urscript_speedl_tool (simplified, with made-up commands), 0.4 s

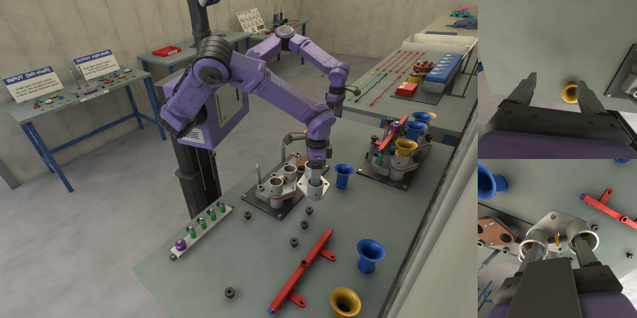R 191 592 689, 0 100 0, -12 0 -99, 63. L 395 641 1167, 0 100 0, -67 0 -74, 78. Base. Camera 781, -6 59 81, 100 10 0

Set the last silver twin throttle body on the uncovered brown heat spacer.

right: speedl(in_tool([0.003, -0.288, -0.008, 0.02, -0.01, 0.84]), a=5)
right: rq_move(193)
left: speedl(in_tool([0.000, 0.000, 0.000, 0.00, 0.00, 0.00]), a=5)
left: rq_move(43)
set_base([0.000, 0.000, 0.000])
